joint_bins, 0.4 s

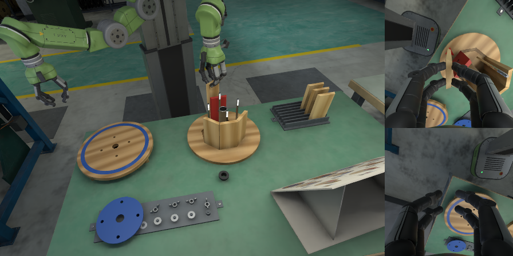R joints 75 -29 84 59 118 150 -53, 175 -557 211, 0 0 -100, -10 99 0, 24, tips 19 -20 147, 18 20 146, -18 20 147, -18 -20 146. L joints -31 -35 81 68 116 151 -15, 377 22 200, 0 1 -100, 96 29 1, 5, tips 19 10 146, 18 -11 146, -18 -11 145, -18 11 145. Torso joints 803. Base. Camera 1041 -330 660, -68 25 -68, 42 90 -9

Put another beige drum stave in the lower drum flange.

128 127 131 127 127 130 127 49 128 128 128 128 128 128 128 128 128 128 128 128 108 181 99 102 132 123 186 0 128 128 128 128 128 128 128 127 129 128 129 129 126 128 128 128
